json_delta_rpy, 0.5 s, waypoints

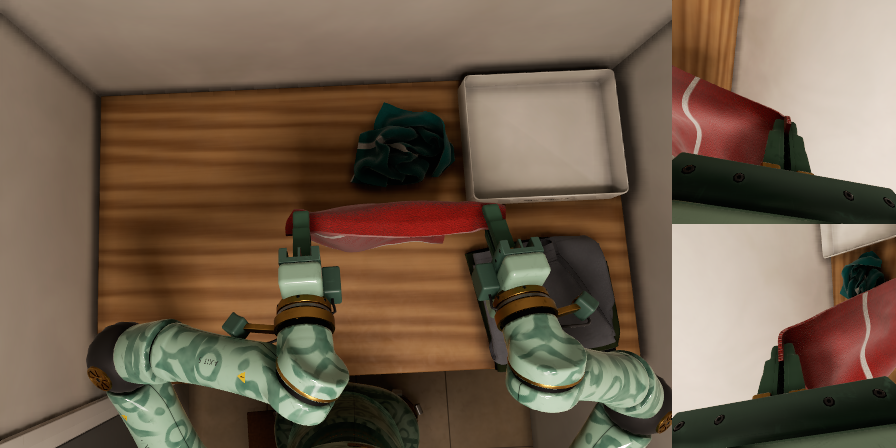R 608 -94 1330, 85 23 -47, -46 -9 -88, 3. L 563 151 1338, 86 19 -47, 46 10 88, 3. Base. Camera 473 92 2025, 14 2 -99, 14 -99 0

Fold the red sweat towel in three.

{"right": {"position": {"x": -2.3, "y": 5.1, "z": -0.8}, "rotation": {"roll": -0.1, "pitch": 0.0, "yaw": 0.0}, "grip": 0.00}, "left": {"position": {"x": -2.7, "y": 5.5, "z": 0.2}, "rotation": {"roll": -0.4, "pitch": -0.1, "yaw": 0.0}, "grip": 0.00}, "base": {"forward": 0.6, "left": 3.5, "turn_left": -0.1}}
